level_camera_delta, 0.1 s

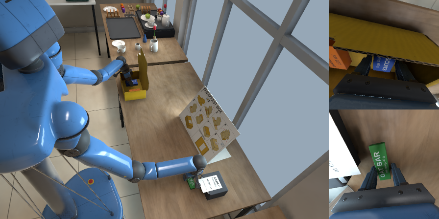R 250 1173 572, -5 99 13, -95 -1 -31, 42. L -164 1168 1371, 31 95 9, -28 0 96, 65. Base. Camera 1971, 7 73 68, 100 -9 0

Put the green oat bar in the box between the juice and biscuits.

R500499500500500500495 L498476499 B500500500
